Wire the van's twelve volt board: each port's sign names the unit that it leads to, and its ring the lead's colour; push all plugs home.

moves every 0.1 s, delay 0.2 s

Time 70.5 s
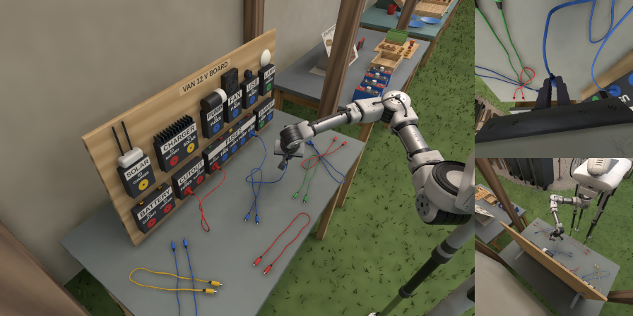C543 R552711478504587549400500508011e639643461

R488453526500469500500e522490496
R488453526500469500500e518494497
R488454525500469500500e512497498
R485457526500470500500
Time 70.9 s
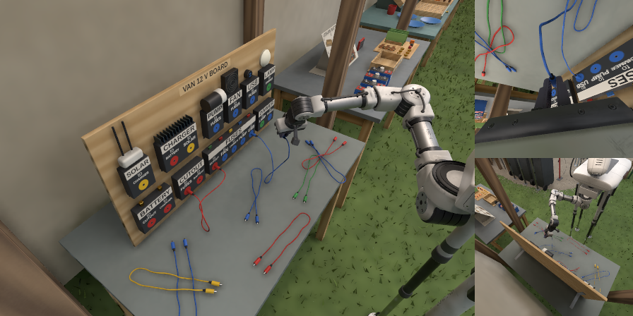C543 R547690490481587546407500463011e649638459

R481463528501471500500
R475478526501477500500
R473493522500484500500
R480500514500491500500
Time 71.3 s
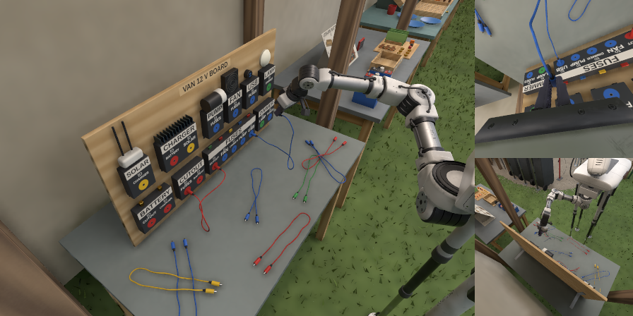C543 R540673502464587534431500428011e645641460

R491501507e490500500
R498500502501499500500
hold
R500500500
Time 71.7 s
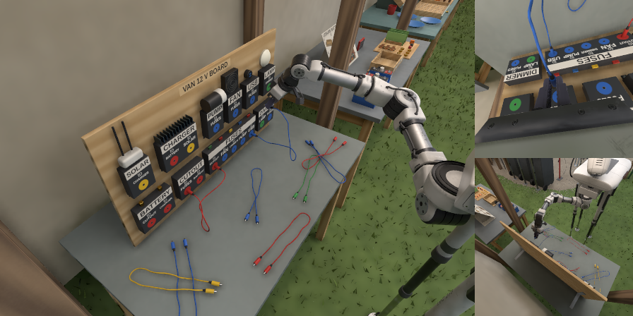C543 R534672507460587530440500420011e640642461

hold
hold
hold
hold
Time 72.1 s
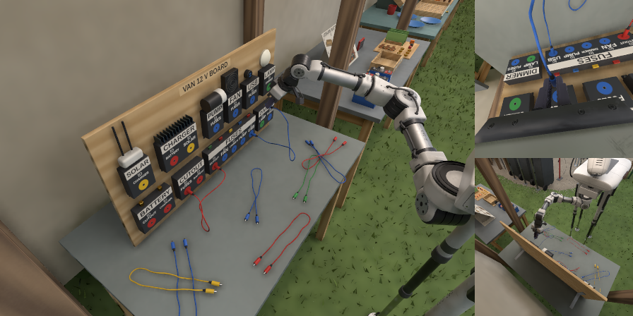C543 R534672507460587530440500420011e640642461

R493500506
R486499511
R483499513
R483499513
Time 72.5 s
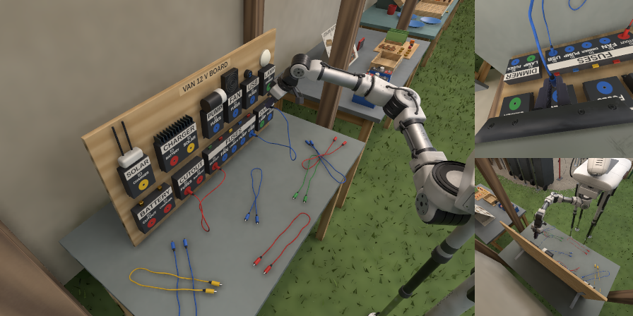C543 R532672509460587530440500420011e636643461

R487500510
R490500507
R492500506
R493500505
